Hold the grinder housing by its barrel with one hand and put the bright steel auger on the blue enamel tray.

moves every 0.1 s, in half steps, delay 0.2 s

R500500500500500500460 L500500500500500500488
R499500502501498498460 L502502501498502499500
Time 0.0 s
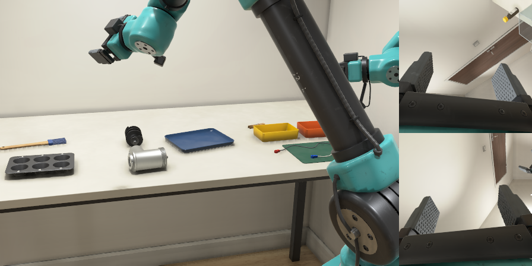C519 R585570593408517535463491407094 L444546560436521574452564440094

R496502502504496498460 L502506501498504496500
R486506501511492496460 L503514505495510490500
R475510502521484492460 L506524511490520484500
R463514502529474488466 L511534515487528478500
R458516503536470486500 L514540518485534471500
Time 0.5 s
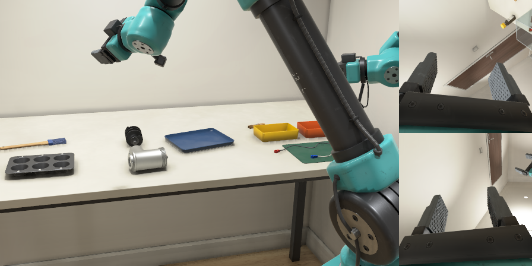C519 R582571593407517531468498405059 L444548561441526577452565441082

R455520503540468487500 L515542519484536470500
R453518502542468489500 L514542518484538470500
R455520503542468489500 L515540519483540480500
R455520503542468489500 L515540516483544495500
R456520504543468490500 L515538516483550520500
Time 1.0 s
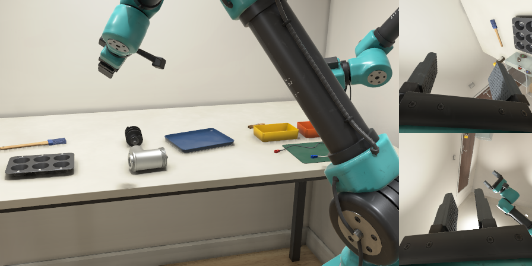C519 R571576594403521510498535406030 L448559565478548585451569447082

R456518504543468493500 L511540515484556542500
R455520506543468493500 L510540516487562560500
R455520503543470493500 L508538515490566569500
R456520504545470494500 L510540516493568571500
R458518506545468497500 L510538516495568570500
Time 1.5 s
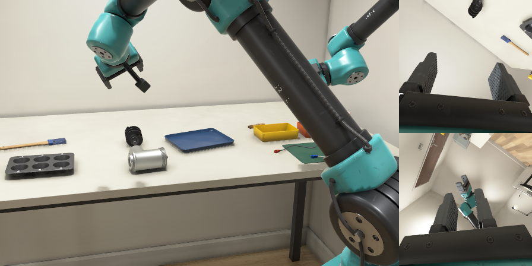C519 R558582596405529491527568432030 L452569570502559581411537475082

R455520506544468499500 L510538516496572568500
R456520504542468497500 L508538515497572567500
R456520504545468497500 L508538515500572567500
R458520506544468499500 L511538515503574564500
R458520506543468500500 L508538515504576562500
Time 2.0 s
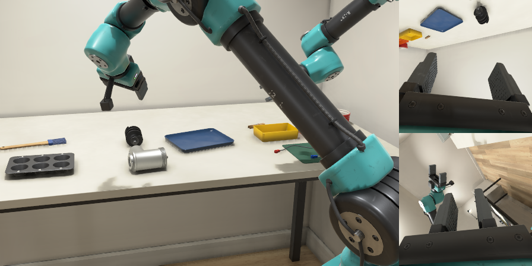C519 R545588597412540475545588483030 L455581574514567573416469545082

R458520506543468500500 L508540515505576561500
R457520507544468501500 L509538514507578559500
R457520507544468501500 L508538515508578558500
R457520507543468500500 L510538516512578556500
R457520507541468502500 L510538516513580554500
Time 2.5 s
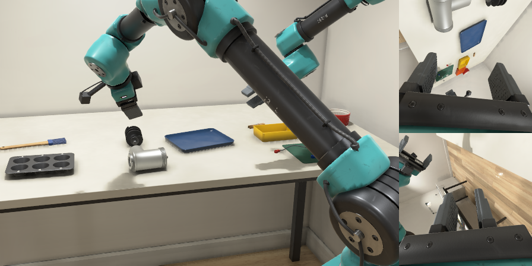C519 R533593599421552468542584533030 L457592578523574563494436577082

R457520507541468502500 L508538515512582553500
R458522508541466502500 L508540515513584552500
R458522506541466502500 L509538514516584549500
R458522508541466502500 L508538515517584547500
R458518508540466503500 L508536515519584546500
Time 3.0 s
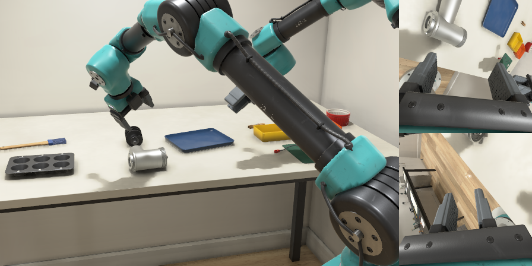C519 R523598601430563466525566571030 L459601582530579553569443545082

R457520510538466502500 L508538515520584544500
R457520507538466502500 L508538515520586541500
R458522508538466502500 L508538515519586538500
R457520510538464502500 L508538515521588537500
R457520510538464502500 L507538514522588535500
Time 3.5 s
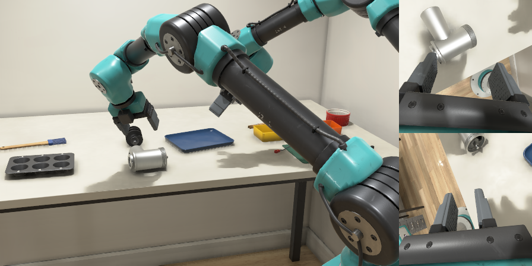C519 R511604603440574470496535594030 L462612586535584542592478467082

R459518507536468502500 L508536512522582533500
R466516508531472501500 L508532512519572527500
R475512504521480500500 L505522510514552518500
R483506504513488501500 L503514505509530511500
L502504501503512505500
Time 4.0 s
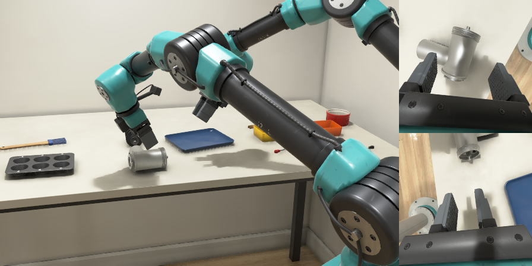C519 R500609606447582478467504594030 L464621590537588531545512411082

R499500502
L500500500500500500500
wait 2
R500502500 L500500503
R497506500 L502500504
R491516498 L508504509
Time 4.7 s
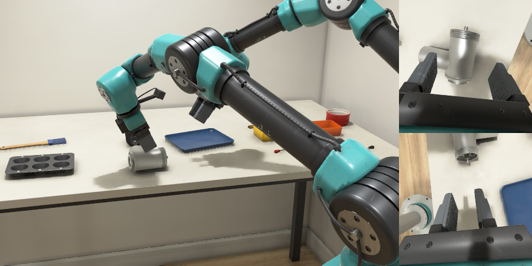C519 R499609606448583479464500593030 L464622590537588530536516408082

R483528495 L514512515500500500492
R474540493 L518528519
R470548492 L521544518
R468550491 L523552520
R467550489 L524556521
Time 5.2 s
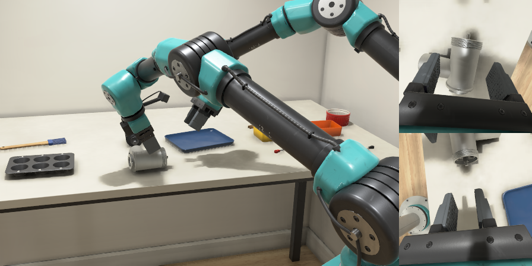C519 R494616605448583479464500593030 L467627593537588529536516408074

R471548491 L521548518
R474542493 L518540513
R481530494 L511524509
R489516498 L506514505
R496508499
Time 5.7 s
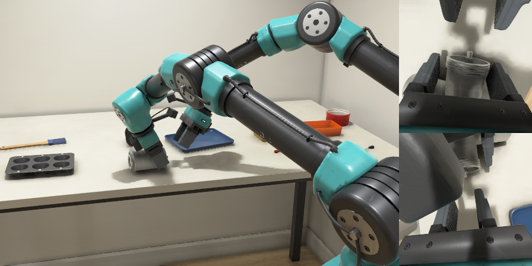C519 R486630603448583479463500593030 L473640598537588529536516408074

L500502500
hold
L500500500500500500460
L500500500500500500460
L500500500500500500460
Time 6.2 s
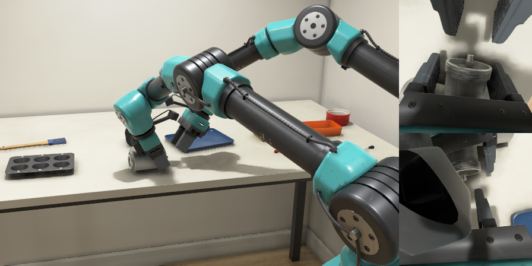C519 R486631602448583479464500593030 L473641598537588530536516408074

L500500500500500500460
R500500500501500498500 L500500500500500500490
L500500500500500500490
L500500500500500500490
hold
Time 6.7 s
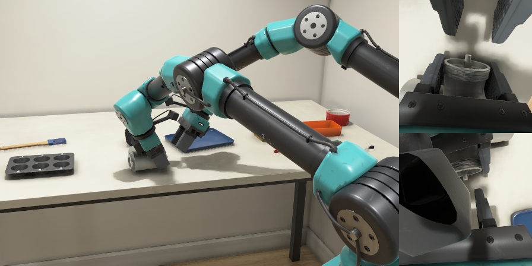C519 R485631602448583480464500593030 L473641598537588530536516408061

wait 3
R497506500500500500492
R493516496
R483534493
R474546490
R471540488
R474524488
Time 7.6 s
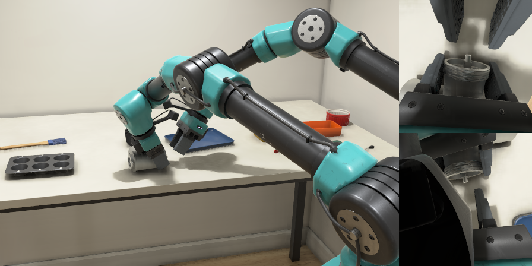C519 R483636601448583480463500593022 L473641598537588530536516408061

R483510493
R491502498
hold
hold
R500500500500500500478
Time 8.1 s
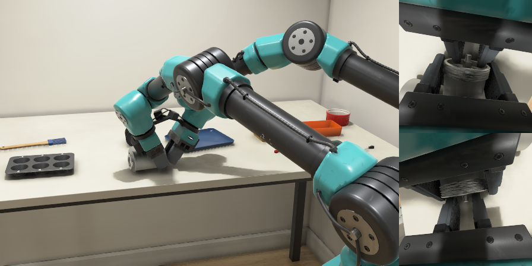C519 R478640599448583480464500593022 L473641598537588530536516408061

hold
hold
R500502497
hold
hold
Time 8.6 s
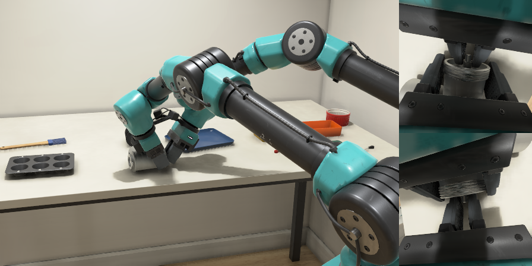C519 R478640600448583480464500593010 L474641598537588530536516408062

R501504498
R504504501
R514502505
R525502508
R533502511
R539502513
R541504514
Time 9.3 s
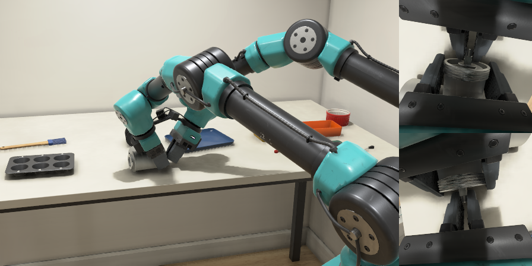C519 R481640601448583480464500593010 L474641598537588529536516408061

R539504516
R536508513
R529508512
R517506507500500500500
R514508505500500500540
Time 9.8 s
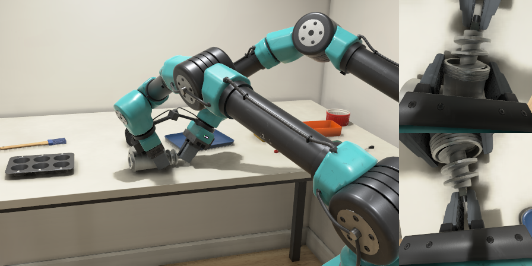C519 R491641605448583480464500593010 L474641599538588529536515408061

R512506505500500497540
R509502505500500497540
R502496501503500497540
R503496500502500494533
R503494500502500494500
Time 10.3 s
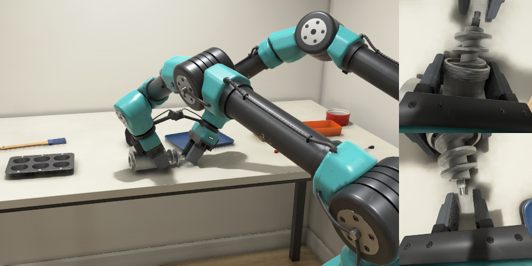C519 R493642605448583480464500593029 L474641599537588529536515408062

R503494503504500493500
R503494503502500494500
hold
hold
hold
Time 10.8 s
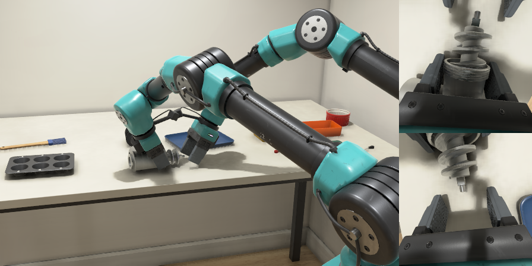C519 R494641606452586482464500593062 L474641598537588529536516408061

R498502499501498498500
R494502495
R478502489500498500500
R464502484500498500500
R452504479
R449502479
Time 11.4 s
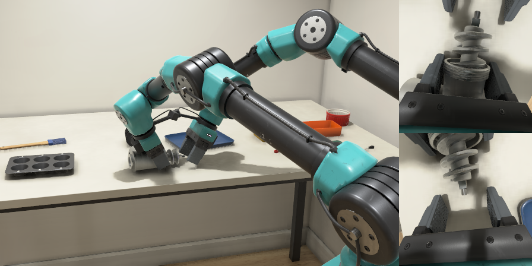C519 R491641604453586481462500593062 L474641598537588529536516408061

R459502483
R475500489500500500500
R488502495
hold
hold
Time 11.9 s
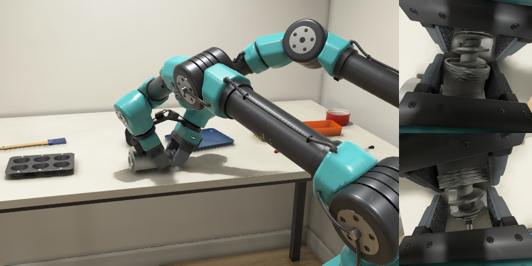C519 R481642600454587481462500593062 L474641598537588529536516408061

R499498502500500500460
R499498502500500500460
R500500500500500500460
R499500502500502500460
R499500502500502500460
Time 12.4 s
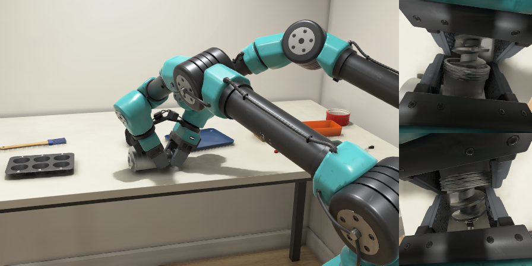C519 R480642600454587481462500592056 L473641599537588530537516408061

R499500502500500500460
R499500502500500500460
hold
hold
hold
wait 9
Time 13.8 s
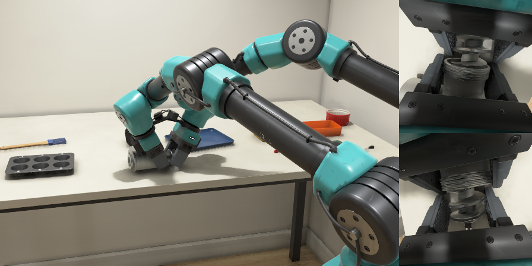C519 R480642600454587481462500592055 L473641599537588530537516408061

R499500504
R499500504500502500460
R499500504500502500460
R499500504502502501460
hold
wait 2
